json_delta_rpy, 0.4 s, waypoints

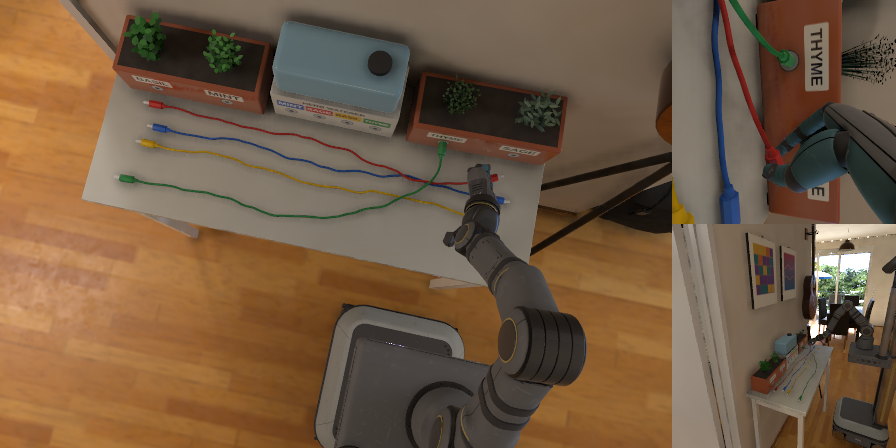R 548 -11 44, 37 -48 -79, 89 44 14, 4, tips 13 27 104, 13 50 105, 6 37 57. Base. Camera 235 266 1138, 14 1 -99, 21 -98 2

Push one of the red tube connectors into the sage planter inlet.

{"arm": {"position": {"x": -3.9, "y": -9.5, "z": 7.2}, "rotation": {"roll": -2.9, "pitch": -1.9, "yaw": 18.8}, "grip": 0.00, "thumb": {"thumb_x": 0.9, "thumb_y": 12.5, "thumb_z": -3.9}, "index": {"index_x": 2.0, "index_y": -12.0, "index_z": -4.1}, "middle": {"middle_x": 0.0, "middle_y": 0.1, "middle_z": -3.2}}}
